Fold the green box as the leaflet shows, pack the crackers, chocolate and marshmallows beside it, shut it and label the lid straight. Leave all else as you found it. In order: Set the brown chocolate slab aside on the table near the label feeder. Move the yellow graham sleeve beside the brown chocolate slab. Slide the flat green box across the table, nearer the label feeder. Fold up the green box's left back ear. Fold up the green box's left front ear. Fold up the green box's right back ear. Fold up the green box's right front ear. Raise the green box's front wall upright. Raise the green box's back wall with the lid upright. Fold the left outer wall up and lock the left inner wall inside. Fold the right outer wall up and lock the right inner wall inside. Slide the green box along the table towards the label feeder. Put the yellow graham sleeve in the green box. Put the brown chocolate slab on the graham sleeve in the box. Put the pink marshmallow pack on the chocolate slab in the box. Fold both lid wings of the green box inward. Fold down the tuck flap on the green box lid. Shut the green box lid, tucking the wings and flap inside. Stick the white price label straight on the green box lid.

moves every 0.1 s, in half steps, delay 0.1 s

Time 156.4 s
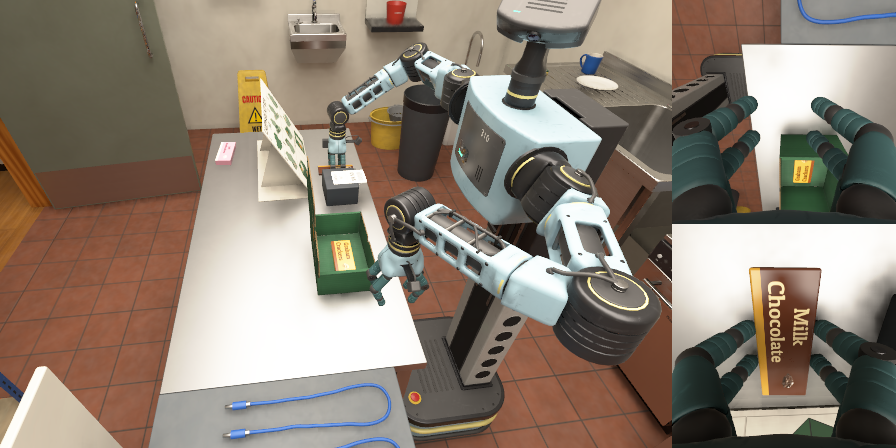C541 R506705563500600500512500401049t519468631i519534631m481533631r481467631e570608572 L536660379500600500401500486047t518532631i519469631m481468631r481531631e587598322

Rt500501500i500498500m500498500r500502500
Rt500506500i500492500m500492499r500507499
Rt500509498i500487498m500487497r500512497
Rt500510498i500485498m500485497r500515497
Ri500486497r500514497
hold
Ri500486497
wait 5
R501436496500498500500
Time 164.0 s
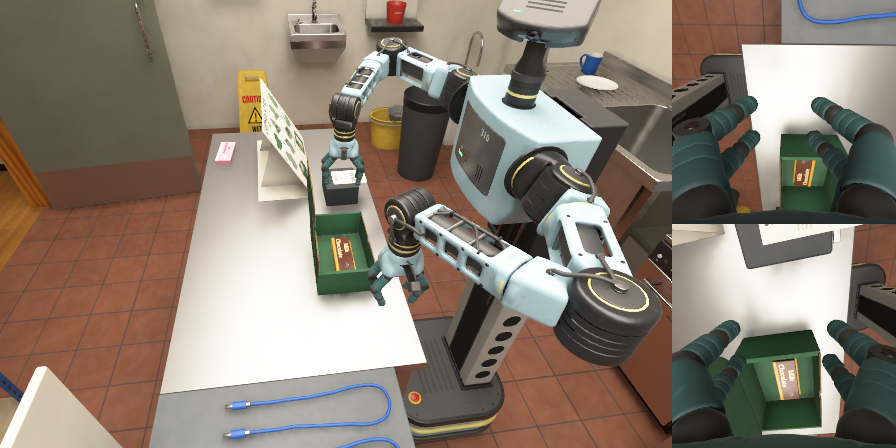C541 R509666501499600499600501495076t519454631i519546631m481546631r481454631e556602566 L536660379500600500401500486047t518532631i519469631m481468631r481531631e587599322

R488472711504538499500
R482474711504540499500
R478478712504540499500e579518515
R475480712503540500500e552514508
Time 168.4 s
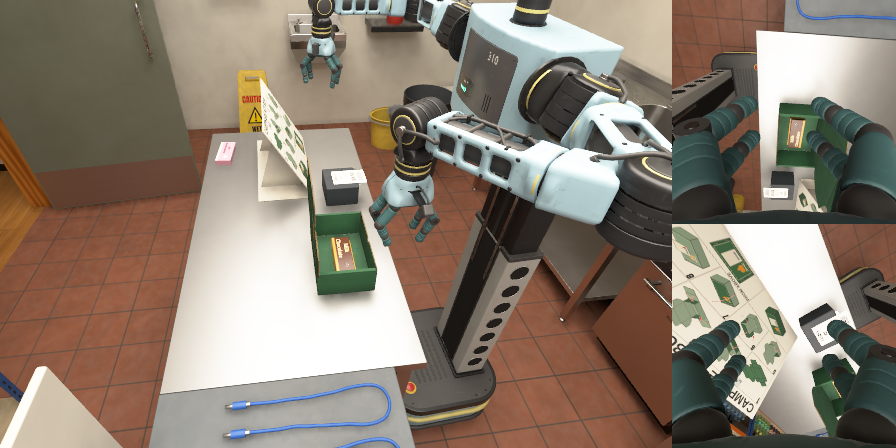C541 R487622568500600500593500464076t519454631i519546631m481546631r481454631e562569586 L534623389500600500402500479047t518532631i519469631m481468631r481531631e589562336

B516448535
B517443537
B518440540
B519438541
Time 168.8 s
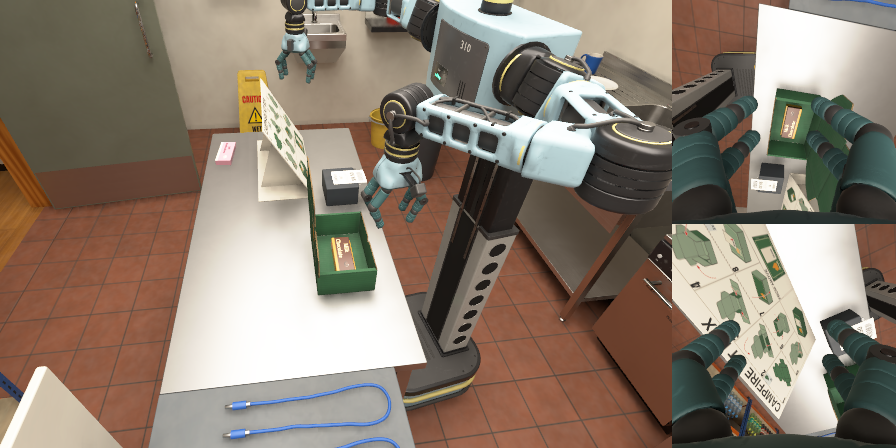C541 R465622576500600500597500475076t519454631i519546631m481546631r481454631e537569602 L531623402500600500405500468047t518532631i519469631m481468631r481531631e591562356

B520437542
B520436542
B519437541
B518439540
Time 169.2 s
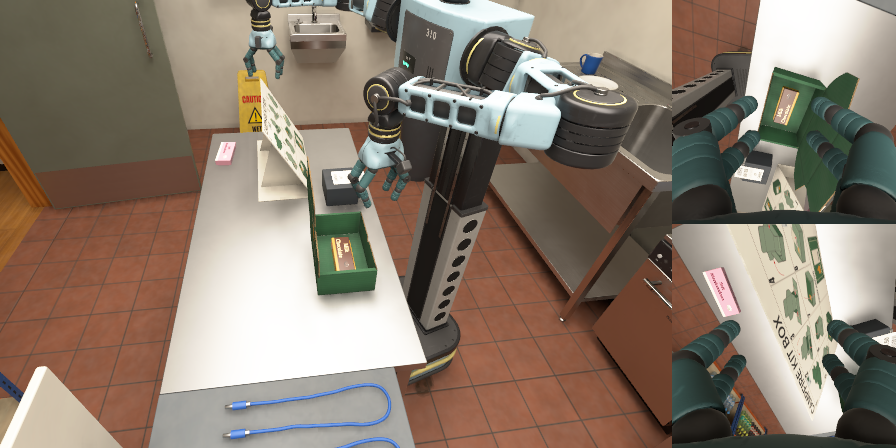C541 R437622582500600500599500487076t519454631i519546631m481546631r481454631e506569616 L524623418500600500410500457047t518532631i519469631m481468631r481531631e590562379

B517442538
B517446536
B515451533
B513456529
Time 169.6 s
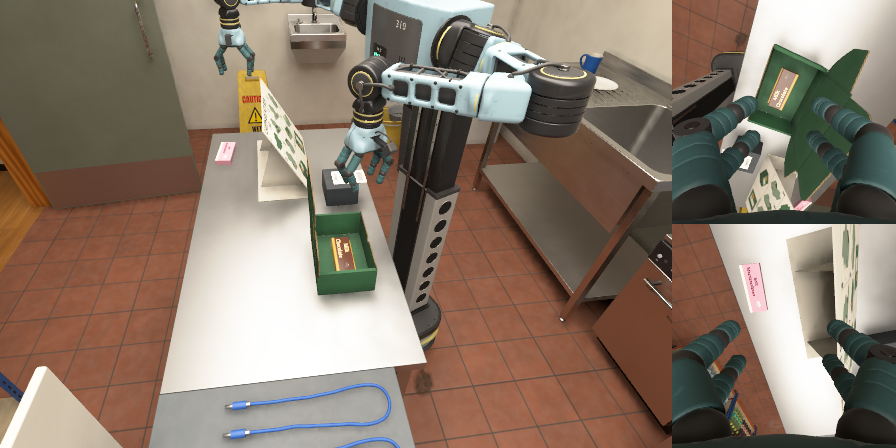C541 R414622585500600500600500497076t519454631i519546631m481546631r481454631e479569626 L517622431500600500415500448047t518532631i519469631m481468631r481531631e587562399

B511462525
B509469520
B507477516
B504485510
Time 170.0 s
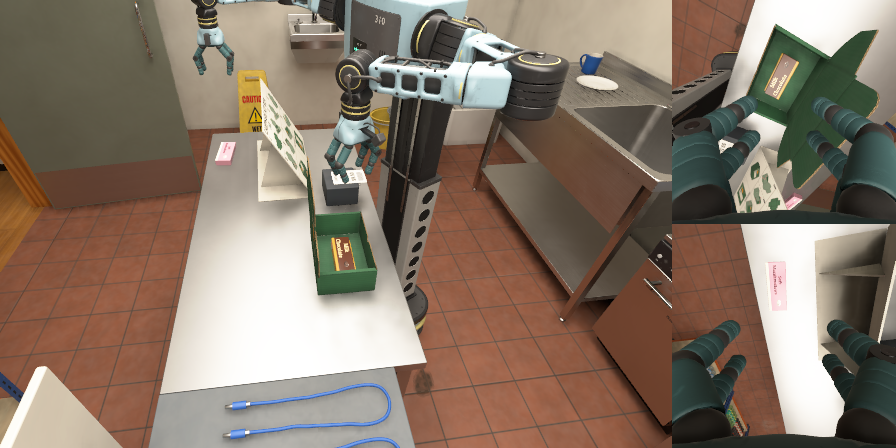C541 R400622585500600500600500504076t519454631i519546631m481546631r481454631e462569630 L513622438500600500418500442047t518532631i519469631m481468631r481531631e585562410

B502492505
hold
hold
hold
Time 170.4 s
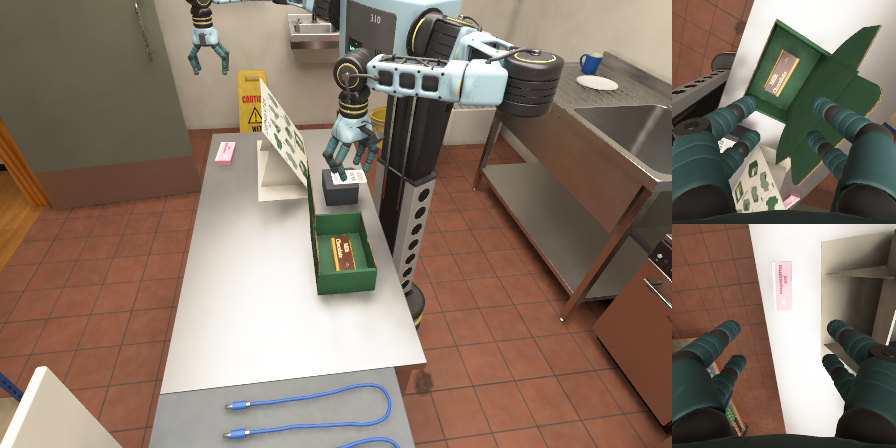C541 R398622585500600500600500504076t519454631i519546631m481546631r481454631e460569631 L513623438500600500419500442047t518532631i519469631m481468631r481531631e584562412

hold
hold
R500548503
R500594503
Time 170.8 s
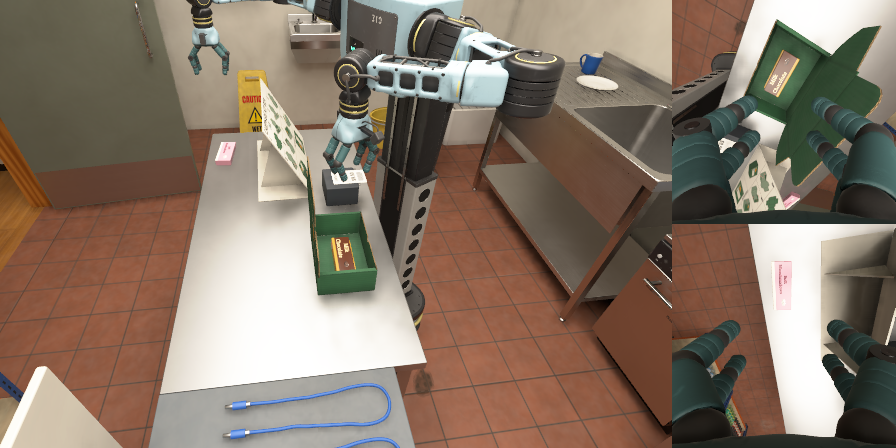C541 R398623585500600500600500504076t519454631i519546631m481546631r481454631e460569630 L512623438500600500419500442047t518532631i519469631m481468631r481531631e584562412

R501632501
R500644503
R500648503
R499650504
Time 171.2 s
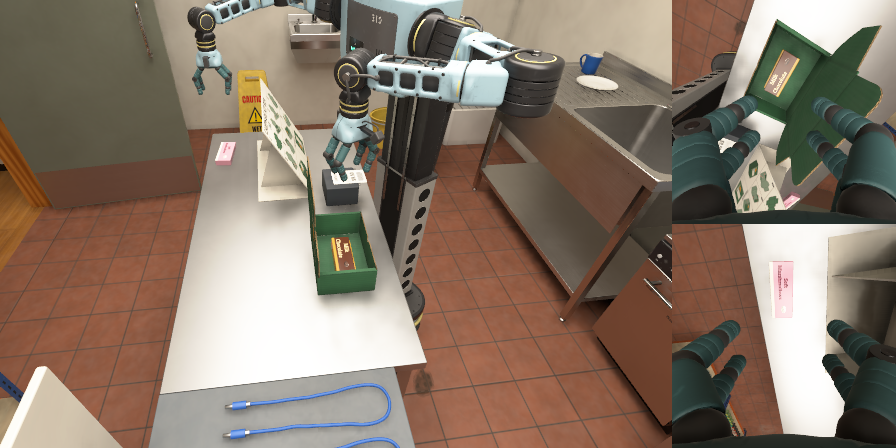C541 R397645585501600500600499504076t519454631i519546631m481546631r481454631e457570628 L512622438500600500419500442047t518532631i519469631m481468631r481531631e584562412

R499652504
R499652504
R500650503
R500642503
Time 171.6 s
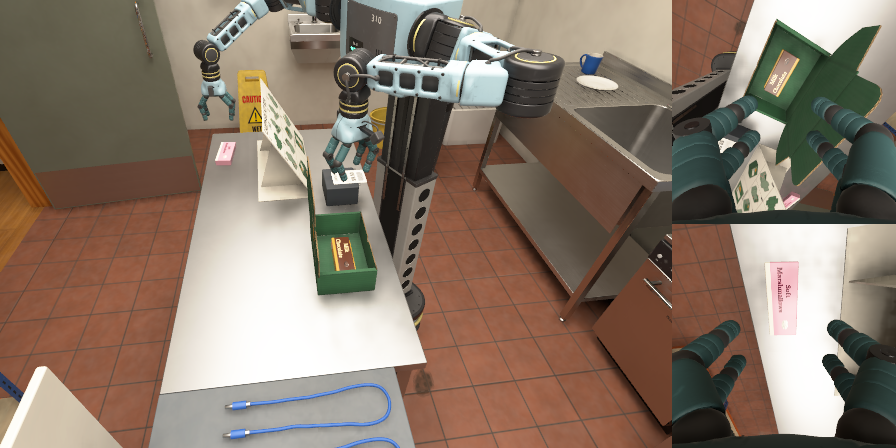C541 R397670586501600500600499504076t519454631i519546631m481546631r481454631e449572621 L512622438500600500419500442047t518532631i519469631m481468631r481531631e584562412

R501602501
R501558501
hold
hold
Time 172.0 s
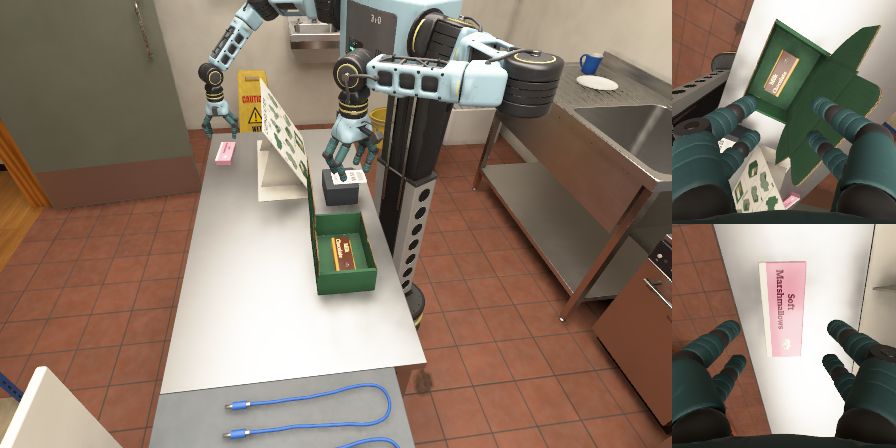C541 R396683586500600500600500504076t519454631i519546631m481546631r481454631e445576615 L512623438500600500419500442047t518532631i519469631m481468631r481531631e584562412

R503498500500498500500
R503498500
hold
hold
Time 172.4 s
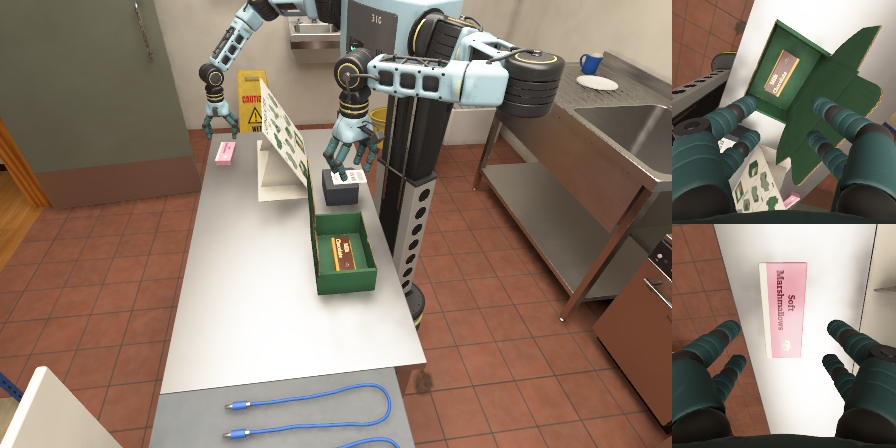C541 R396683586500600500600500505076t519454631i519546631m481546631r481454631e445576615 L512622438500600500419500442047t518532631i519469631m481468631r481531631e584562412

hold
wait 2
R504498499
hold
R504498499
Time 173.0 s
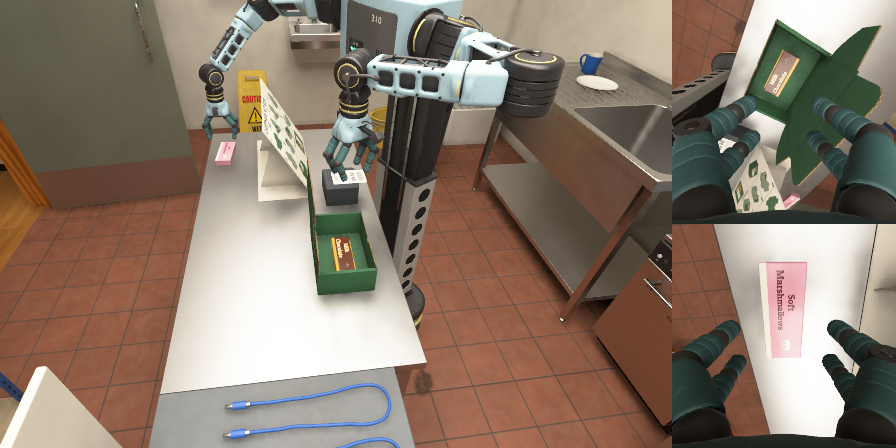C541 R397683586500600500600500505076t519454631i519546631m481546631r481454631e445576615 L512622438500600500419500442047t518532631i519469631m481468631r481531631e584562412

hold
hold
R501540501t500498500i500503500m500502500r500498500
R499582501
R500614500
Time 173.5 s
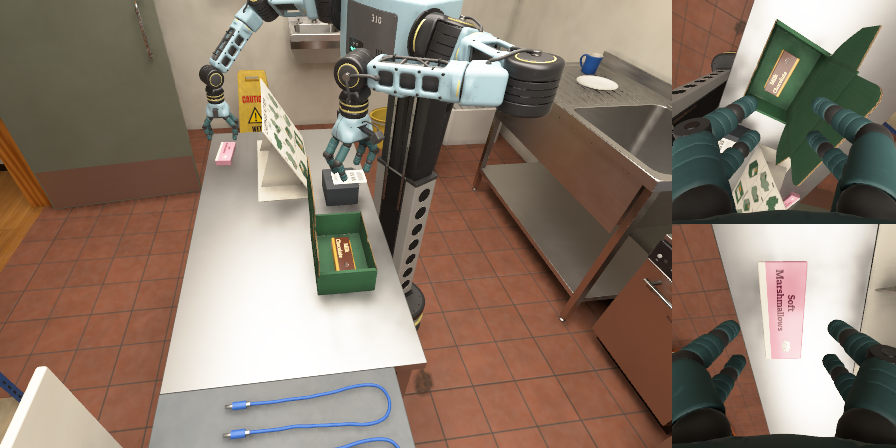C541 R397688586501600500600499505079t519452631i519548631m481547631r481453631e443579612 L513622438500600500419500442047t518532631i519469631m481468631r481531631e584562412

R500616500i500501500e478572426
R503584500
R503546500
hold
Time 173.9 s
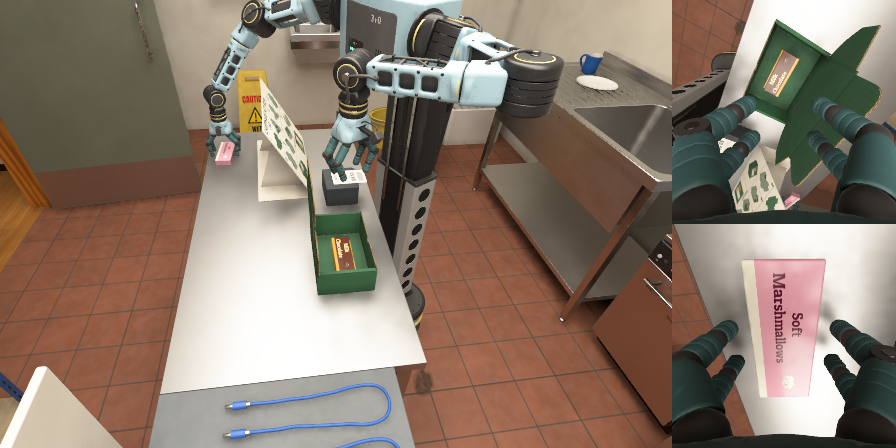C541 R396704586501600500600499505080t519452631i519548631m481548631r481452631e441588603 L512623438500600500419500442047t518532631i519469631m481468631r481531631e584562412

hold
hold
hold
hold
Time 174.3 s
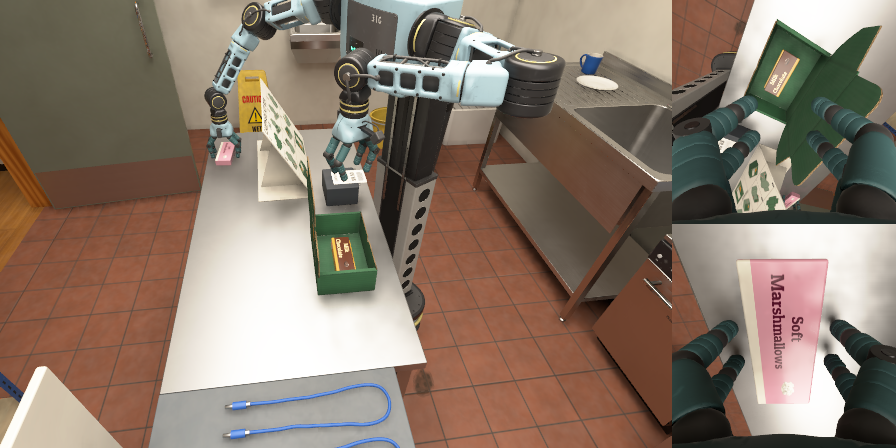C541 R397704586500600500600500505080t519452631i519548631m481548631r481452631e441589602 L513622438500600500419500442047t518532631i519469631m481468631r481531631e584562412

hold
R500498500
hold
hold
R501498501
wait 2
Rt500505500i500495500m500496500r500504500
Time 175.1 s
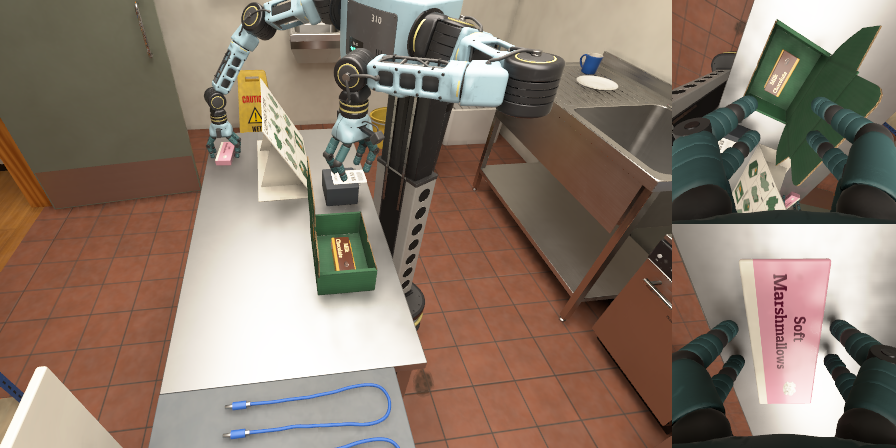C541 R396704586500600500600500505080t519452631i519548631m481548631r481452631e440589602 L512623438500600500419500442047t518532631i519469631m481468631r481531631e584562412

hold
Rt500505500i500495500r500504500
Rt500505500i500495500m500496500r500504500
Rt500505500i500495500m500496500r500504500
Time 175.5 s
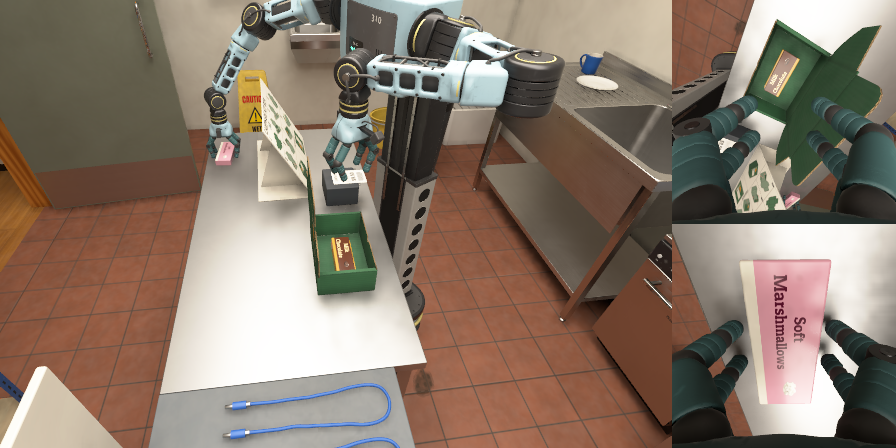C541 R396704586500600500600500505069t519458631i519543631m481544631r481456631e440589602 L512623438500600500419500442047t518532631i519469631m481468631r481531631e584562412

Rt500505500i500495500m500496500r500504500
Rt500505500i500495500m500496500r500504500
Rt500505500i500495500m500496500r500505500
Rt500505500i500495500m500496500r500505500
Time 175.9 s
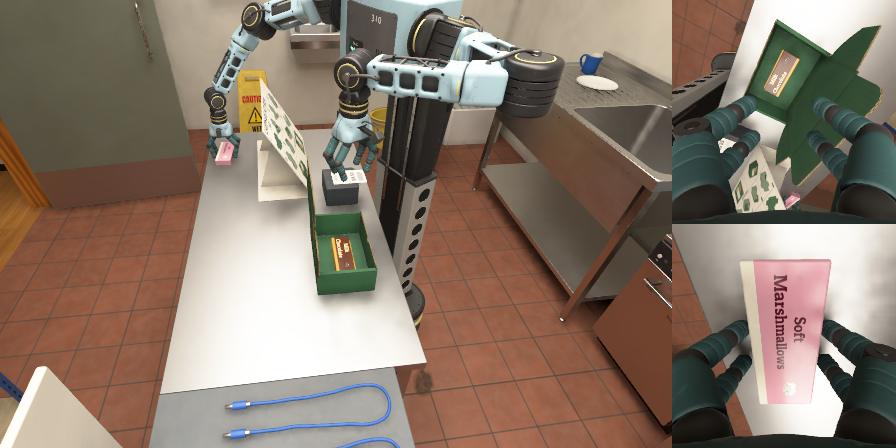C541 R396704586500600500600500505057t519464631i519538631m481540631r481461631e440589602 L512623438500600500419500442047t518532631i519469631m481468631r481531631e584562412

Rt500505500i500495500m500496500r500505500
Rt499500500i500500499m500495500r500505500
Rm500495500r500505500
Rt500499500m500500499r500501500
Rt500504499i500494500m500496499r500505499
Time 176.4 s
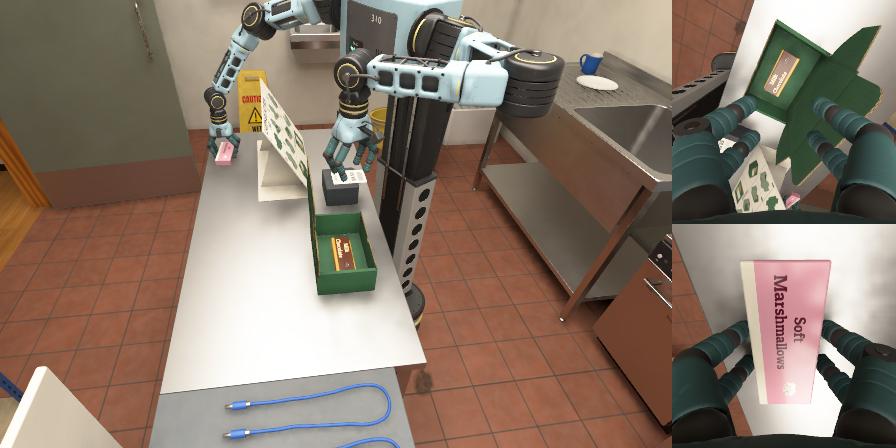C541 R396704586500600500600500505054t518466631i519537631m481537631r481466631e440589602 L512623438500600500419500442047t518532631i519469631m481468631r481531631e584562412

Rt500508499i500489499m500489498r500511498
Rt500510498i500485498m500485498r500515497
Rt500509499
Rr500513498
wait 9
R503498500
hold
hold
R503470500
R503438500
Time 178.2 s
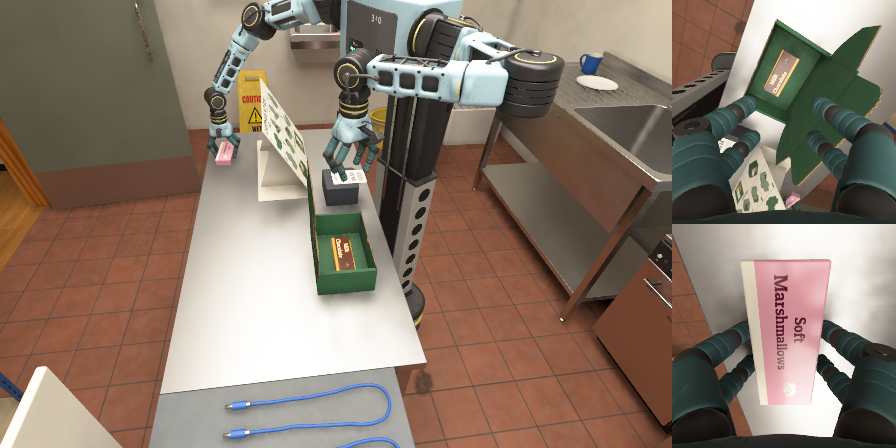C541 R396703586500600500600500505052t518467631i519536631m481536631r481467631e441588603 L512623438500600500419500442047t518532631i519469631m481468631r481531631e584562412

R503404500
R504384501
R504366501
R503352500
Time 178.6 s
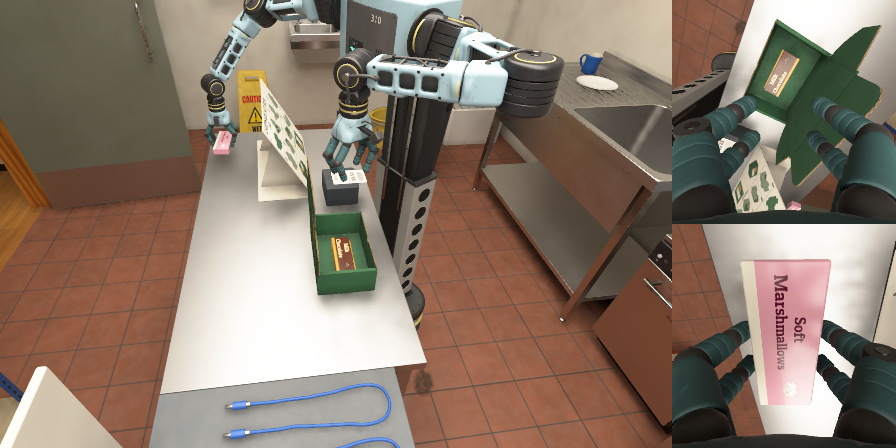C541 R396687586500600500600500505052t518467631i519536631m481536631r481467631e444578613 L512623438500600500419500442047t518532631i519469631m481468631r481531631e584562412

R503338500
R501324501
R501308501
R501294501
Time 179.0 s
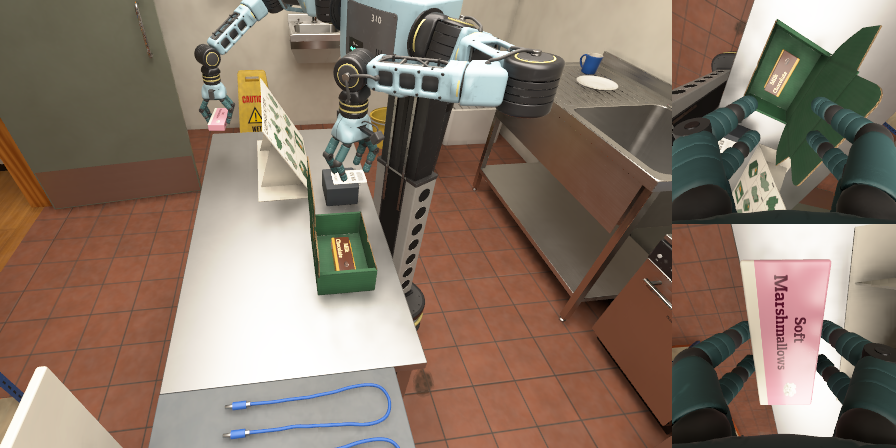C541 R396660586500600500600500505052t518467631i519536631m481536631r481467631e453571625 L512623438500600500419500442047t518532631i519469631m481468631r481531631e584562412

R503276500
R504276501
R506332503
R506404503
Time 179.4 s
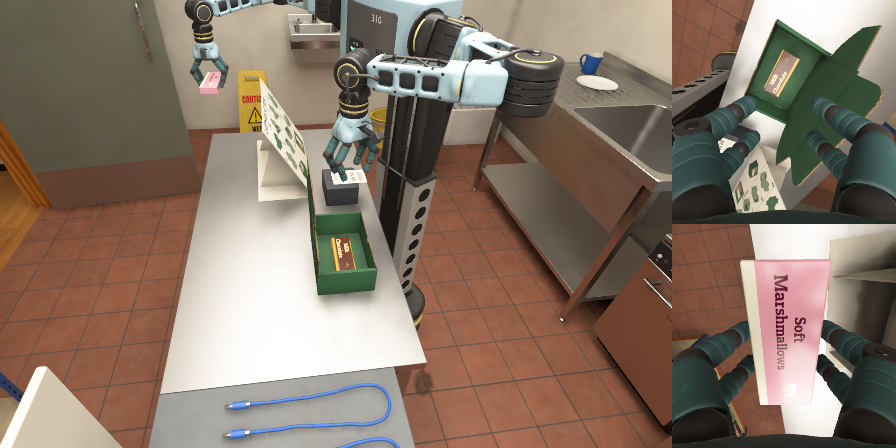C541 R396626586499600500600501505052t518467631i519536631m481536631r481467631e459568630 L513623438500600500419500442047t518532631i519469631m481468631r481531631e584562412

hold
R501488501
hold
hold
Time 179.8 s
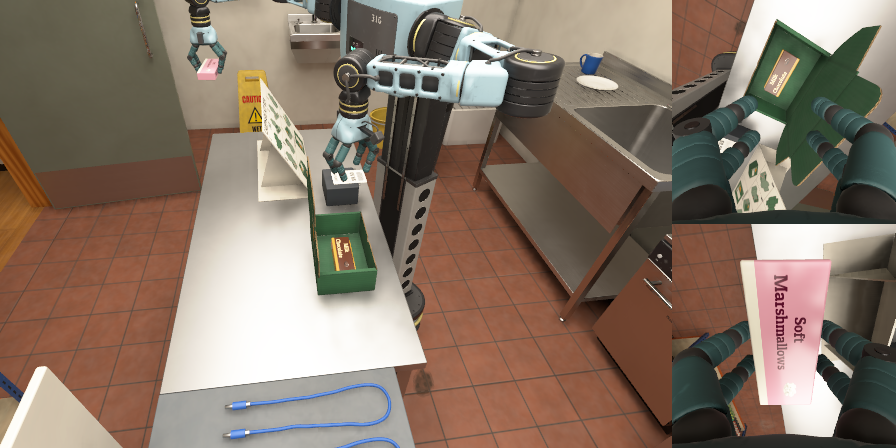C541 R396621586500600500600500505052t518467631i519536631m481536631r481467631e459568630 L512623438500600500419500442047t518532631i519469631m481468631r481531631e584562412

B499502498
B497509494
B495518487
B492528479
